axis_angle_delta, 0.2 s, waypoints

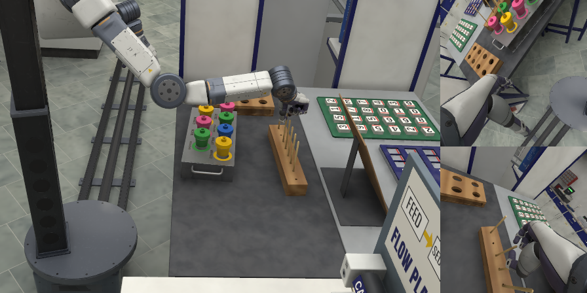R 676 -336 135, 6 5 -100, 81 58 8, 7, tips 18 31 107, 18 63 108, 7 43 74, -10 40 66, -21 39 59. L 267 83 130, -23 18 -96, -78 55 29, 96, tips 15 12 123, 21 -106 124, 4 -106 125, -13 -107 122, -28 -104 102. Base. Camera 1 -1544 953, 29 77 -57, 95 -30 7

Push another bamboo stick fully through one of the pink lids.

right position: 0.0 0.0 0.0; gripper: 0.0; thumb: 0.0 0.5 0.0; index: 0.1 -0.5 0.0; middle: 0.0 0.0 0.0; ring: 0.0 0.0 0.0; little: 0.1 0.0 -0.1
base: 0.0 0.0 0.0
